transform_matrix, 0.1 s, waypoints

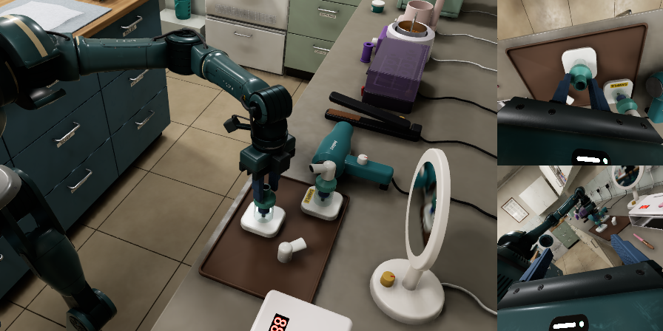R 407 -120 260, 8 99 -7, 92 -10 -38, 110. L 514 400 107, 1 0 -100, 15 99 0, 34. Camera 881 -179 767, -44 61 -66, 80 60 3
right matrix: 0.389 0.918 0.075 0.407 0.035 -0.096 0.995 -0.120 0.920 -0.385 -0.070 0.260; gripper: 0.110
left matrix: -0.989 0.146 0.012 0.514 0.146 0.989 0.001 0.400 -0.012 0.003 -1.000 0.107; gripper: 0.034

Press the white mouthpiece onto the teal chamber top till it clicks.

left matrix: -0.990 0.137 0.011 0.520 0.137 0.991 0.001 0.396 -0.011 0.002 -1.000 0.128
